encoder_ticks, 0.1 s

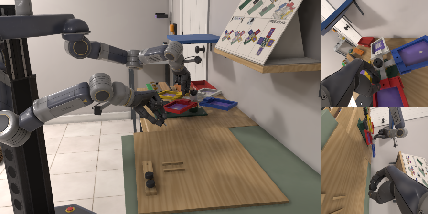R joints 18 57 -51 73 77 -55 -85, 630 34 158, 64 28 -72, -21 96 19, 18, tips 15 30 124, 24 63 126, 6 63 125, -10 43 56, -22 42 51. L joints 61 74 -74 80 33 -115 103, 477 494 129, 0 1 -100, 19 -98 -1, 18, tips 15 -30 124, 24 -63 125, 7 -63 125, -10 -43 56, -22 -42 51. Torso joints 535. Base. Camera 1159 -792 517, -51 80 -31, 85 53 -2
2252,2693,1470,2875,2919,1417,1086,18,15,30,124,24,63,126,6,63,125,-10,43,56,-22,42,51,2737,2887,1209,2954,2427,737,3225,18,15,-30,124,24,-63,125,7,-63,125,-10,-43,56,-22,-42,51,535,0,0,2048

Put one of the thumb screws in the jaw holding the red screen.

2251,2692,1470,2874,2918,1418,1086,4,17,42,121,23,54,123,6,59,123,-10,43,56,-21,41,51,2728,2885,1209,2950,2425,736,3229,4,16,-44,120,23,-56,123,6,-56,123,-10,-43,56,-21,-42,51,535,0,0,2048
